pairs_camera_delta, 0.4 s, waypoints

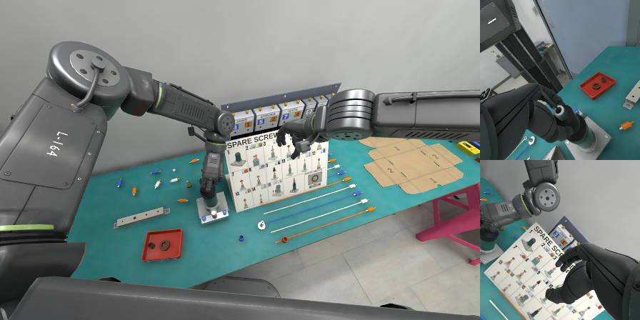R 131 -30 489, 0 61 79, -44 -71 55, 40, tips 12 13 105, 20 66 105, 5 65 105, -8 34 56, -18 33 50. L -111 70 586, -24 59 77, -3 -80 60, 31, tips 12 -18 104, 20 -62 105, 6 -61 105, -8 -34 53, -18 -33 48. Base. Head 4 52. Camera 699, 0 -61 -79

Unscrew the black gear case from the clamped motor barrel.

R: position x=-1 y=+0 z=+0 grip=-1 thumb thumb_x=+0 thumb_y=+0 thumb_z=+0 index index_x=+0 index_y=+0 index_z=+0 middle middle_x=+0 middle_y=+0 middle_z=+0 ring ring_x=+0 ring_y=+0 ring_z=+0 little little_x=+0 little_y=+0 little_z=+0 | L: position x=-4 y=-2 z=+1 rotation rx=-0.7 ry=-40.0 rz=-51.7 grip=-16 thumb thumb_x=+3 thumb_y=-14 thumb_z=-3 index index_x=-1 index_y=+8 index_z=-1 middle middle_x=-1 middle_y=+6 middle_z=-1 ring ring_x=+0 ring_y=+0 ring_z=-2 little little_x=+1 little_y=+0 little_z=-2 | base forward=+0 left=+0 turn_left=+0.0 | head pan=+0.1 tilt=+0.0
